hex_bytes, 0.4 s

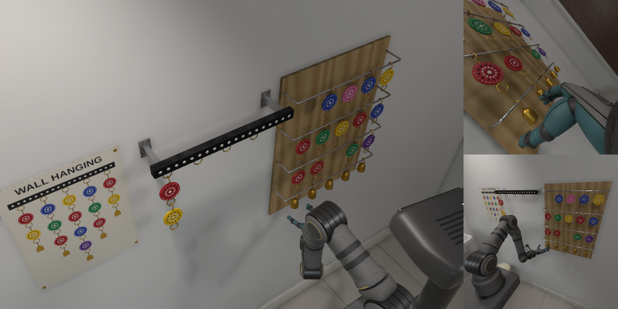R 242 1260 1029, -56 0 83, 83 -3 56, 72, tips 12 -3 104, 18 81 105, 3 81 105. Base. Camera 2167, 0 69 72, 100 -1 0

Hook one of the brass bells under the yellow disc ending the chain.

7C787882680280D8111BE800800800800800800800800800800800800
